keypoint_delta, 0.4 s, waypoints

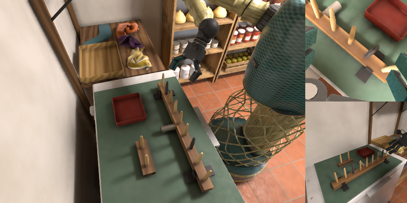R 130 542 625, -48 73 -48, -67 4 74, 112. Camera 731, -1 76 65, 100 1 0

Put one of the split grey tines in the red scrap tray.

R504496521467512514500502550
